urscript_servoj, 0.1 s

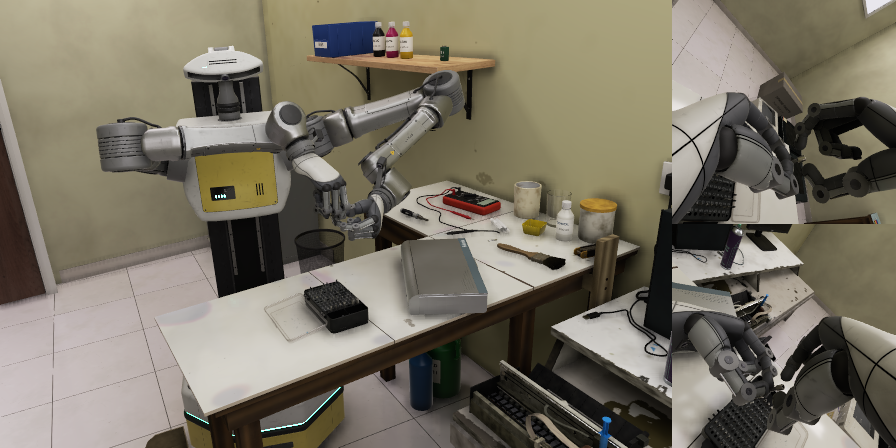R joints 103 24 -74 109 67 -76 80, 543 197 216, 0 0 -100, 85 53 0, 5, tips 17 35 122, 19 67 124, 7 47 80, -11 43 71. L joints 94 97 -110 143 139 23 56, 533 206 200, 20 -98 -1, -94 -19 29, 0, tips 19 -45 123, 20 -57 124, 7 -48 69, -11 -45 61. Torso joints 523. Base. Camera 1689 17 649, -92 15 -36, 19 98 -6
servoj([1.7998, 0.4265, -1.2963, 1.9023, 1.1689, -1.3222, 1.3889]) # right
rq_move(242) # right
set_thumb([0.017, 0.035, 0.122]) # right
set_index([0.019, 0.067, 0.124]) # right
set_middle([0.007, 0.047, 0.080]) # right
set_ring([-0.011, 0.043, 0.071]) # right
servoj([1.6425, 1.6972, -1.9148, 2.4893, 2.4281, 0.3977, 0.9791]) # left
rq_move(255) # left
set_thumb([0.019, -0.045, 0.123]) # left
set_index([0.020, -0.057, 0.124]) # left
set_middle([0.007, -0.048, 0.069]) # left
set_ring([-0.011, -0.045, 0.061]) # left
set_torso([0.523])
set_base([0.000, 0.000, 0.0000])

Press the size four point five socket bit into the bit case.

servoj([1.7970, 0.4257, -1.2981, 1.9043, 1.1657, -1.3216, 1.3914]) # right
set_index([0.019, 0.068, 0.124]) # right
set_thumb([0.020, -0.050, 0.121]) # left
set_index([0.021, -0.053, 0.121]) # left
set_middle([0.007, -0.048, 0.070]) # left
set_ring([-0.011, -0.045, 0.062]) # left
set_base([0.000, 0.000, -0.0002])
